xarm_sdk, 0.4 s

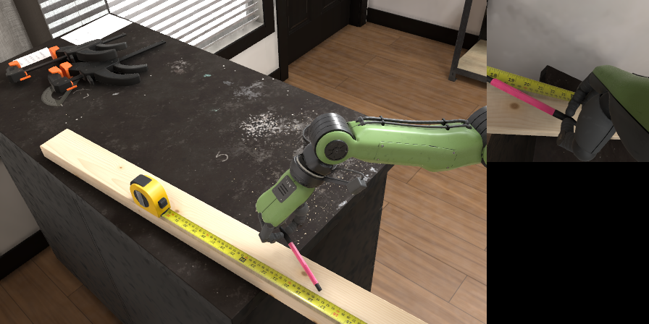R 564 -83 995, 1 -13 -99, 91 41 -5, 0, tips 18 35 106, 19 55 108, 6 44 66, -10 42 58. Camera 592 509 1709, 4 -75 -66, -100 4 -9
arm.set_servo_cartesian([564.2, -82.7, 994.7, -177.4, 7.2, 114.4])
arm.set_gripper_position(0)
arm.move_thumb(18.2, 35.2, 105.9)
arm.move_index(19.2, 54.6, 107.6)
arm.move_middle(6.3, 44.0, 66.0)
arm.move_ring(-10.1, 42.0, 58.1)

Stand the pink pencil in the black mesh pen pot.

arm.set_servo_cartesian([545.5, -172.6, 1049.0, -192.5, 24.9, 110.0])
arm.set_gripper_position(5)
arm.move_thumb(17.2, 38.7, 104.9)
arm.move_index(19.2, 51.2, 105.6)
arm.move_middle(6.3, 44.0, 66.2)
arm.move_ring(-10.1, 42.0, 58.2)
